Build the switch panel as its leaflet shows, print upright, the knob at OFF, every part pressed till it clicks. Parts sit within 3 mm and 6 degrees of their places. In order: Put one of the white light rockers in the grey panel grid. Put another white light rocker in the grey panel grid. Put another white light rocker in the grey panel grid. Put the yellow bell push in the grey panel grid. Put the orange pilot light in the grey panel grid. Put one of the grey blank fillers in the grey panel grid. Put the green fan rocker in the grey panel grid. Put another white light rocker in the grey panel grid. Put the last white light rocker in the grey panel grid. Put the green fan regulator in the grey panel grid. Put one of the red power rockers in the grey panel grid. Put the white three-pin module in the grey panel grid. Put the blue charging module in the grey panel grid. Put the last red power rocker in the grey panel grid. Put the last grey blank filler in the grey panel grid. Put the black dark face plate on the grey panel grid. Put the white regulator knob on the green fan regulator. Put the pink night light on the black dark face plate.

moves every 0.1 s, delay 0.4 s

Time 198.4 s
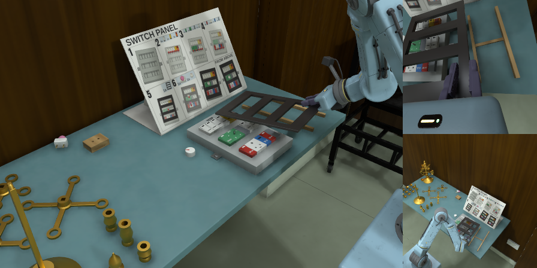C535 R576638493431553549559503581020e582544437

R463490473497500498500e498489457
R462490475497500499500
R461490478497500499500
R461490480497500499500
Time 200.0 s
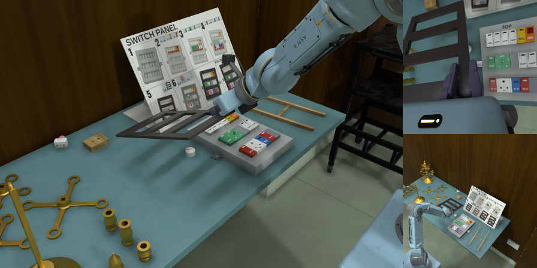C535 R508624458440570539562508578020e577532391

R476495500498500501500e503504533
R472496497498500500500e499508532
R467496498498500500500e493513529
R460497496497500499500e485519526
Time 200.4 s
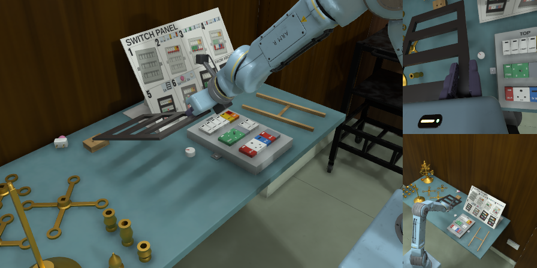C535 R495623456442572538562509578020e576534400

R455497497497500499500e479523523
R454497498497500500500
R454498499498500500500
R454499500498500499500
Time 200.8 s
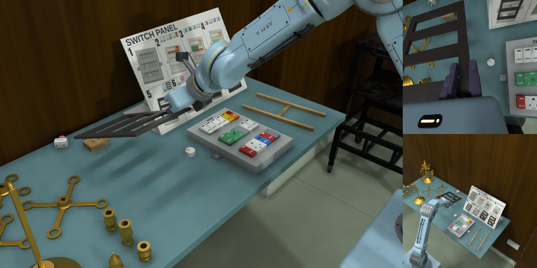C535 R482622455444574536563510577020e575537414

R454500500497500499500
R455500500497500500500
R459501501498500500500e468543508
R463502501498500500500e470547509
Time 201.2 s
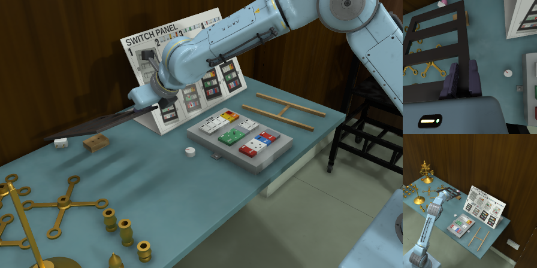C535 R462621455446577534564511576020e565549423

R471506502498500500500e474545505
R478510502498500500500e478539499
R487511501
R496510501
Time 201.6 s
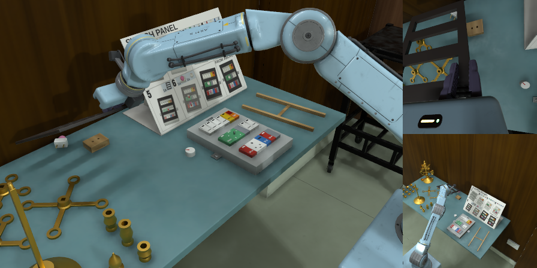C535 R444622455449580531564512576020e551566427

R500505500
hold
R500500500500501500500
hold
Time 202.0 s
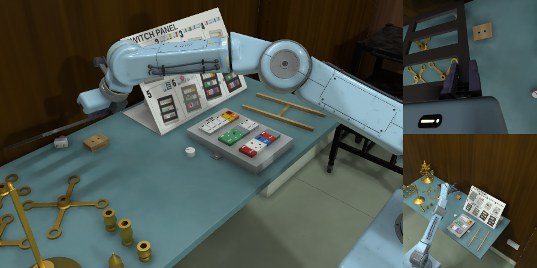C535 R436627455449581529565513575020e542583428

hold
hold
hold
hold
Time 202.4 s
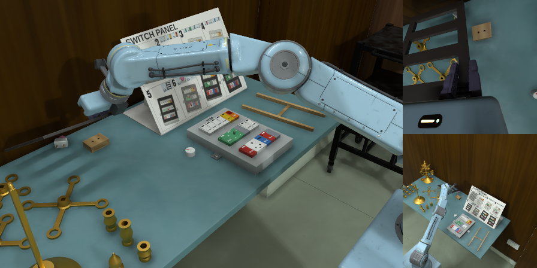C535 R436628455450581530565513575020e542583428

R495503502499500501500
R491508504499500502500
R491510504
R495507503
R498505501
R500504500500500501500
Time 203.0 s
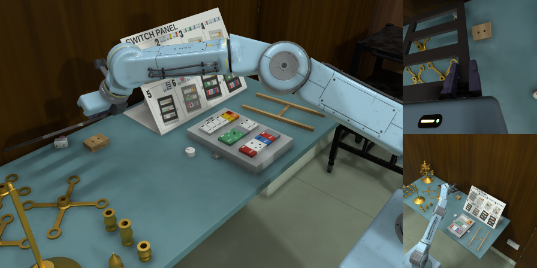C535 R435628456450581529565514575020e541585427

R502502498
R503500497
R504500496499500500500
R506499496498500499500
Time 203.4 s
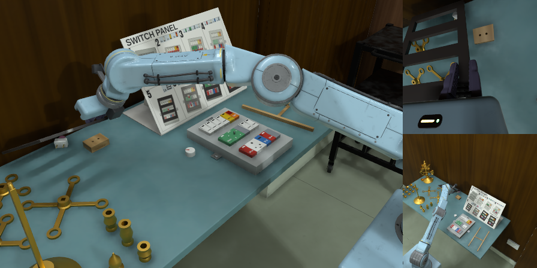C535 R433632457449581529565514575020e539590427

R507496495498500497500
R506495494497500496500
R506494492496500495500
R508493492496500495500e501500503
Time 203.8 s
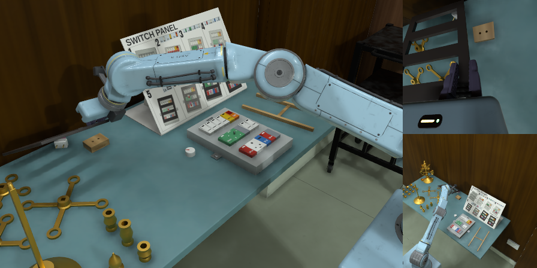C535 R434632456448581529565515575020e540587428

R511494490497500497500
R515496488498500498500
R517497485
R518499484
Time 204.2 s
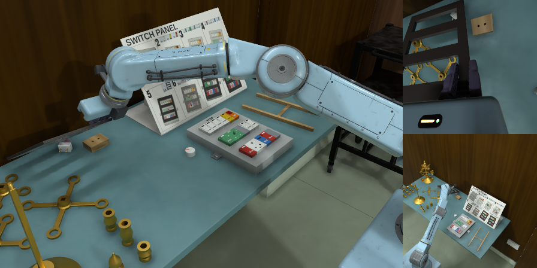C535 R437631453454585525566514574020e541585427

R518500485
R518499485
R518499484
R518500485
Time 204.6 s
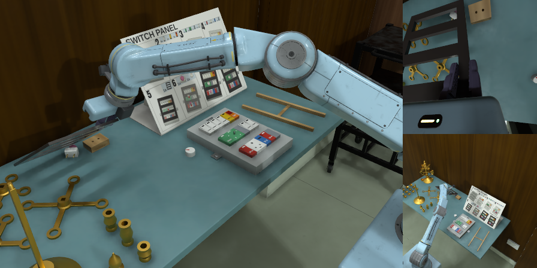C535 R443629448457587523566513574020e546578430

R517500487
R515499488499500500500
R512499490
R508499492
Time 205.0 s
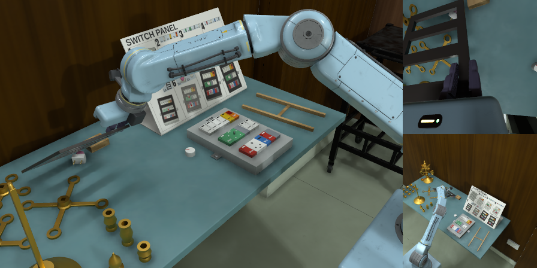C535 R451629441457587523566513574020e552568430

R503499497
R499497500
R497492502
R497487502
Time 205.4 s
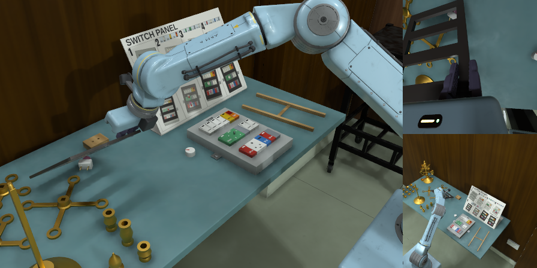C535 R457629436457588523566513574020e557561429

R498490502
hold
hold
R500499500
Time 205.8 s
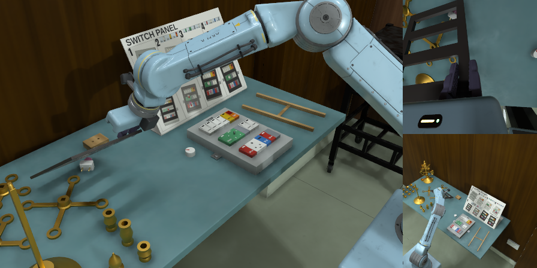C535 R457628436458588522567513573020e557560429

hold
R500499500500500501500
R500497500
R501491500
R505484503501500502500
R513477509503499503500
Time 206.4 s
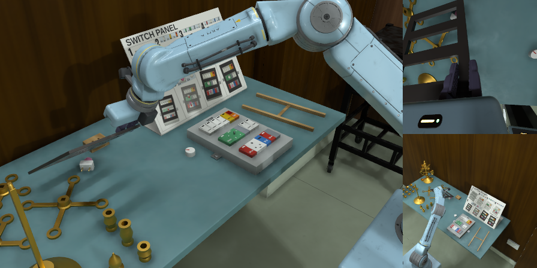C535 R457625436458588522567513573020e557560429

R524476516504499504500
R532482520504499504500
R536489523504500503500
R537494524504500503500
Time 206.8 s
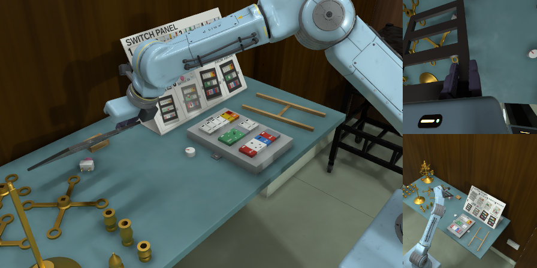C535 R458622436457587523566513574020e559558429

R538497525504499504500
R538499526504499504500
R539501526503500503500
R538502525503500503500
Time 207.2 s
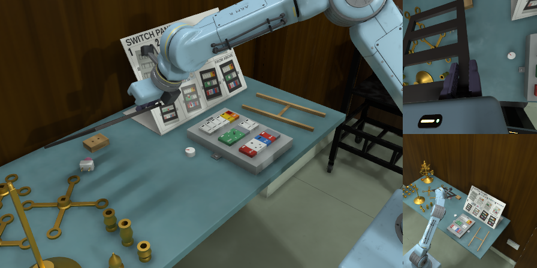C535 R471614445452583528565512575020e572547430

R538502525504500503500
R538504524504500503500e524487496
R537505524503500503500e522489495
R534505523503500503500e516491492
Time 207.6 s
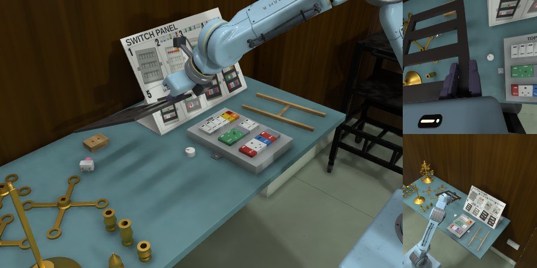C535 R487614456448579532563511577020e586538431

R527504518503500503500e510492489
R522503515502500502500e504493488
R518503512502500501500e504496493
R515502510502500502500
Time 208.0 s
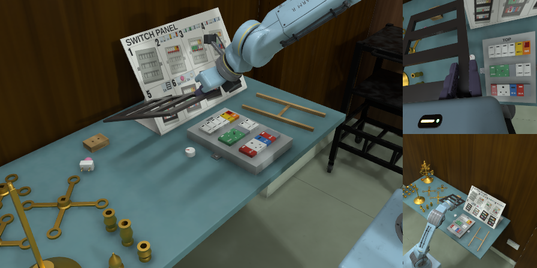C535 R504615467444575536562509578020e597533429

R515502510
R515501512501500502500
R516502511502499502500
R522503515502499503500
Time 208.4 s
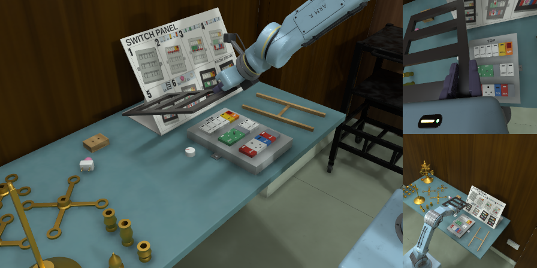C535 R514617473442572538562508578020e600530425

R527505518502500503500e531507524
R531506521503500503500
R534508523503499504500
R537509525503499504500
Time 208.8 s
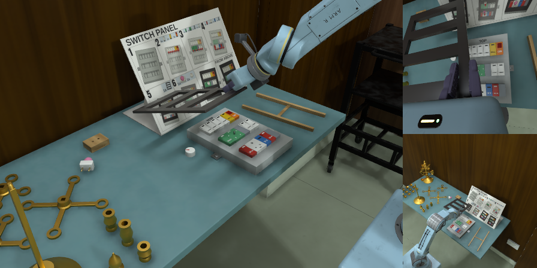C535 R521619478441570540561507579020e608531432

R537509525504500504500
R537511524504500504500
R538511525503500504500
R537512524503500504500
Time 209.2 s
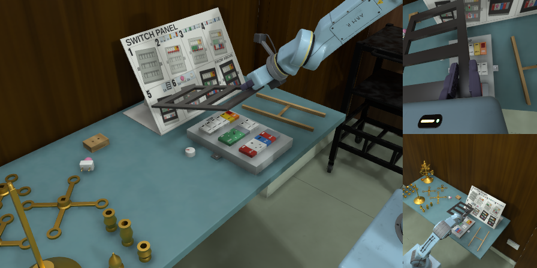C535 R534622486438566542560507580020e624535444

R536513524504500503500
R537514525503500504500
R536514524503500504500
R536515524503500504500
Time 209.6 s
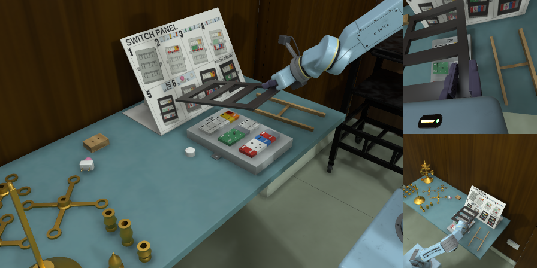C535 R550627497434561545559505580020e644545454

R535517523504500504500
R535518523503500504500
R534519523503500504500
R534522522503500504500
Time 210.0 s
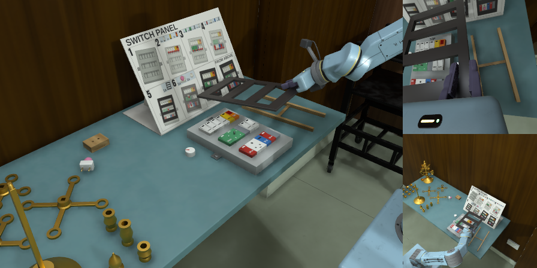C535 R566633507431555547559504581020e664558460

R532524521504500504500
R527526518504500504500
R521527514503501504500
R512525508
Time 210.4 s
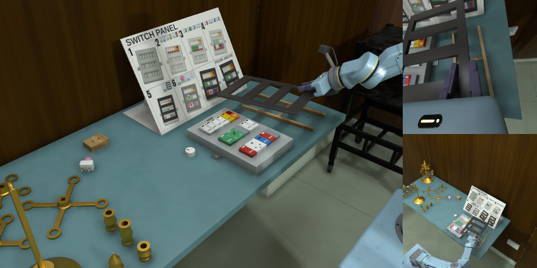C535 R581641517428549549558503581020e681574461

R505521503501500502500
R501515501
R501509500
R500504500
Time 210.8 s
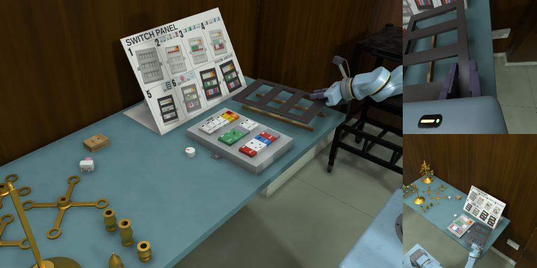C535 R593652525426543552558501581020e694595461

hold
hold
hold
R500498500
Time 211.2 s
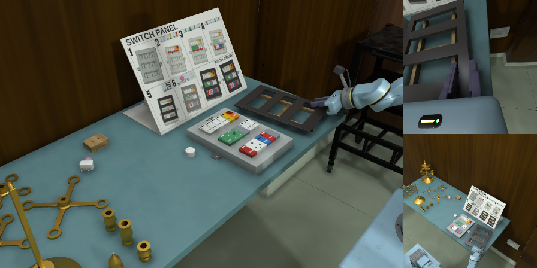C535 R595659526426542552558501582020e696603462

R500498500500500500510
R500499499500500500505
hold
R500500500
hold
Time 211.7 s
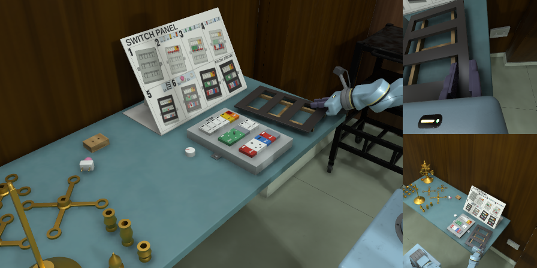C535 R595659526426542552558501582020e696603462

hold
R500492500500500500512
R500484501499498499500
R497481500497491495500
R493483499494483490500
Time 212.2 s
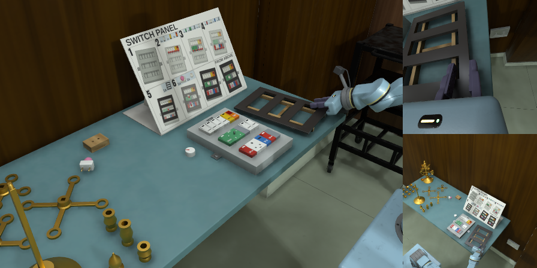C535 R595659526426542552558501582025e696603462

R488485498493477485500
R485487496494474482500e453452511
R483488494495471479500e448460513
R482490492496469477500
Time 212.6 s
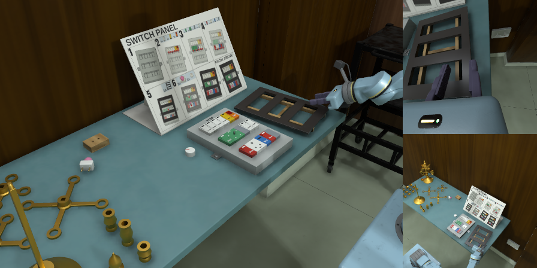C535 R594654526424545547553501585037e693595461

R480490491499468476500
R479491490502468476500
R479493489505468477500
R479494489508467477500e445486504
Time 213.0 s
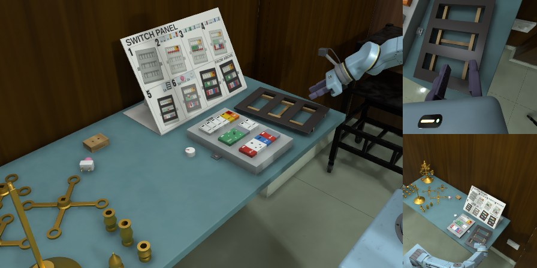C535 R588647525427567513518500598038e674574466

R479496489511467478500e449487500
R481498489513468480500e453486495
R484501490513471483500e461486493
R487503491512476486500e471488492
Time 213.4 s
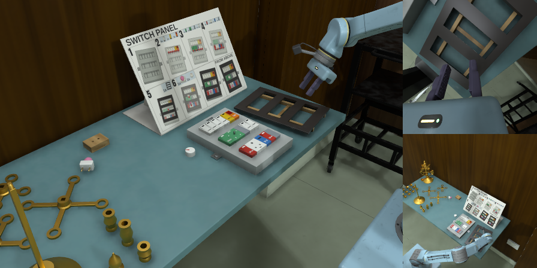C535 R580643520455588487471499596038e649564470

R492504494509483491500
R495505496506489495500
R499503499503494498500
hold
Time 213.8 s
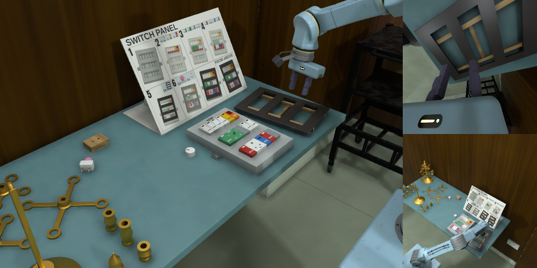C535 R572642516489599491431499572037e630558468

hold
hold
hold
hold
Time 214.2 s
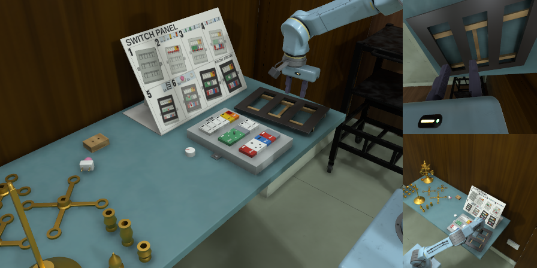C535 R570643514499600500418500558037e624556466

hold
R500506501
R501512502501501500500
R501521503
R501528504500501499500
R501530504
R501526502
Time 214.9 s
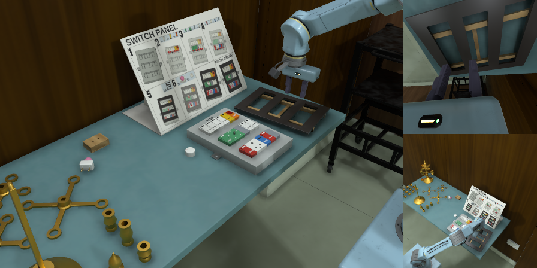C535 R570644514499600500418500558037e624556467

R502518501e502511507
R501511501500500500494
R501505500
R501501499
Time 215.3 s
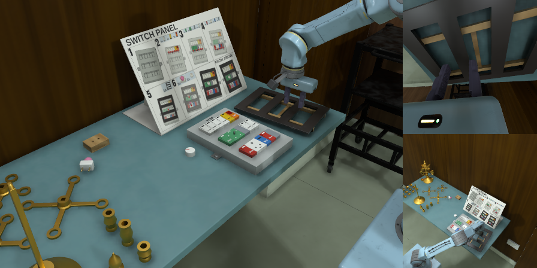C535 R570655516500600500419500559037e622562471

hold
hold
R500500500500500500485
hold
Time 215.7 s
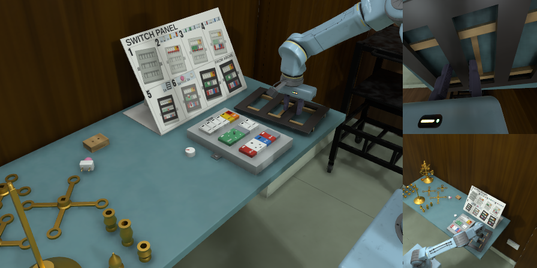C535 R571660516500600500419500559031e623565473

hold
hold
hold
hold
